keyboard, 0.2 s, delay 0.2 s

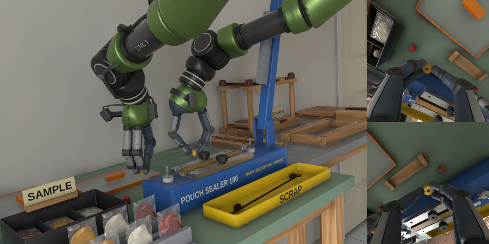R 7 216 893, 4 100 -3, 98 -3 22, 11, tips 0 -16 145, 12 12 147, -12 14 146. L -107 222 795, -1 100 -3, 33 3 94, 11, tips 0 15 144, 12 -12 146, -12 -14 146. Base. Camera 292, -1 17 99, 100 9 0

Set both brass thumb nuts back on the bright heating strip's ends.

R> d12 r3 s7 q16 x11 L> d10 r2 s13 e15 x11
